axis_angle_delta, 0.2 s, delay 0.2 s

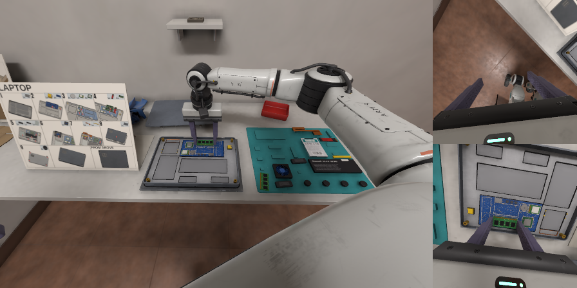R 549 -164 838, 0 0 -100, 42 91 0, 67. L 320 340 997, 0 0 -100, 42 -91 0, 128. Base. Head -24 47. Camera 143 -33 1274, 62 -28 -73, -41 -91 0

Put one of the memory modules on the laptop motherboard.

right position: 0.0 0.0 -0.4; gripper: 6.4
base: 0.0 0.0 0.0
